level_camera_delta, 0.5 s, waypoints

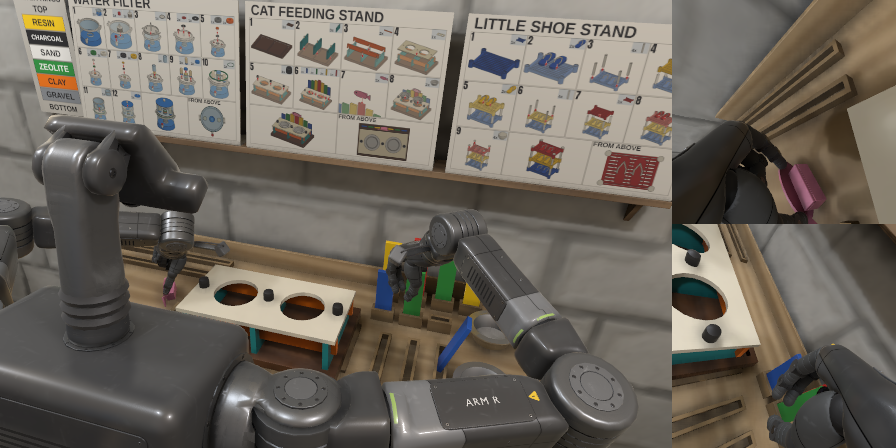R 152 559 779, 3 100 7, -45 -5 89, 16, tips 16 33 123, 23 63 125, 6 64 125, -10 40 65, -22 39 59. L -379 680 965, -34 94 -7, 15 -2 -99, 33, tips 14 -13 124, 14 -77 125, 6 -45 63, -10 -42 56, -22 -41 51. Base. Camera 1510, 2 47 88, 100 -3 0

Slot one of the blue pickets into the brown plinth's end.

R485499581513558497509t499494502i501503501m500502501r500500502l500500500 L479443473494550486508t501506500i500492500m500502511r500502509l500502507 B500500500
